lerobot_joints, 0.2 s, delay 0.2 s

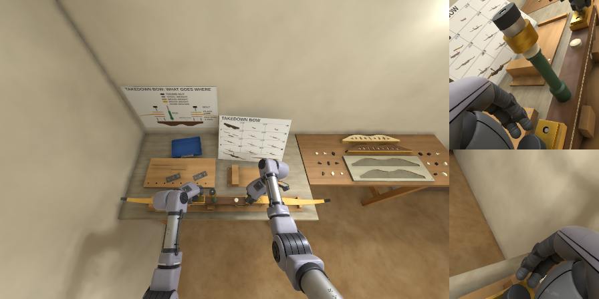R joints 28 -4 57 28 -105 -119, 462 -158 122, 0 0 -100, -57 82 0, 43, tips 15 18 124, 23 76 125, 5 76 125, -11 40 66, -27 37 60. L joints 3 -7 92 20 -69 -49, 464 152 123, 0 0 -100, -71 70 0, 44, tips 15 -17 125, 23 -76 126, 5 -76 125, -11 -40 66, -27 -37 60. Torso joints 719. Base. Head 0 58. Camera 229 0 968, 53 0 -85, 0 -100 0
{"right_j1.pos": 28.3, "right_j2.pos": -4.4, "right_j3.pos": 57.3, "right_j4.pos": 28.0, "right_j5.pos": -105.2, "right_j6.pos": -119.2, "right_grip.pos": 45, "right_thumb_x.pos": 15.4, "right_thumb_y.pos": 18.0, "right_thumb_z.pos": 124.4, "right_index_x.pos": 23.1, "right_index_y.pos": 75.6, "right_index_z.pos": 125.5, "right_middle_x.pos": 5.0, "right_middle_y.pos": 76.0, "right_middle_z.pos": 125.3, "right_ring_x.pos": -11.3, "right_ring_y.pos": 39.9, "right_ring_z.pos": 66.4, "right_little_x.pos": -27.0, "right_little_y.pos": 37.2, "right_little_z.pos": 59.8, "left_j1.pos": 2.9, "left_j2.pos": -6.8, "left_j3.pos": 91.7, "left_j4.pos": 20.0, "left_j5.pos": -68.7, "left_j6.pos": -48.7, "left_grip.pos": 46, "left_thumb_x.pos": 15.0, "left_thumb_y.pos": -17.5, "left_thumb_z.pos": 124.5, "left_index_x.pos": 23.1, "left_index_y.pos": -76.0, "left_index_z.pos": 125.5, "left_middle_x.pos": 5.0, "left_middle_y.pos": -76.4, "left_middle_z.pos": 125.2, "left_ring_x.pos": -11.3, "left_ring_y.pos": -40.0, "left_ring_z.pos": 66.3, "left_little_x.pos": -27.0, "left_little_y.pos": -37.3, "left_little_z.pos": 59.9, "t1.pos": 718.8, "forward.pos": 0.0, "left.pos": 0.0, "turn_left.pos": 0.0, "pan.pos": 0.0, "tilt.pos": 57.9}

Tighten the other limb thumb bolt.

{"right_j1.pos": 38.9, "right_j2.pos": -9.0, "right_j3.pos": 34.1, "right_j4.pos": 11.9, "right_j5.pos": -105.2, "right_j6.pos": -148.0, "right_grip.pos": 45, "right_thumb_x.pos": 15.3, "right_thumb_y.pos": 17.4, "right_thumb_z.pos": 124.5, "right_index_x.pos": 23.2, "right_index_y.pos": 75.5, "right_index_z.pos": 125.5, "right_middle_x.pos": 5.0, "right_middle_y.pos": 75.9, "right_middle_z.pos": 125.3, "right_ring_x.pos": -11.3, "right_ring_y.pos": 40.3, "right_ring_z.pos": 66.2, "right_little_x.pos": -27.1, "right_little_y.pos": 37.0, "right_little_z.pos": 59.2, "left_j1.pos": 2.4, "left_j2.pos": -7.1, "left_j3.pos": 90.7, "left_j4.pos": 19.0, "left_j5.pos": -66.4, "left_j6.pos": -47.1, "left_grip.pos": 45, "left_thumb_x.pos": 14.9, "left_thumb_y.pos": -17.7, "left_thumb_z.pos": 124.5, "left_index_x.pos": 23.3, "left_index_y.pos": -76.5, "left_index_z.pos": 125.5, "left_middle_x.pos": 5.0, "left_middle_y.pos": -76.3, "left_middle_z.pos": 125.3, "left_ring_x.pos": -11.3, "left_ring_y.pos": -40.0, "left_ring_z.pos": 66.6, "left_little_x.pos": -27.2, "left_little_y.pos": -37.3, "left_little_z.pos": 59.3, "t1.pos": 718.7, "forward.pos": -0.1, "left.pos": 0.0, "turn_left.pos": 0.0, "pan.pos": 0.0, "tilt.pos": 57.9}
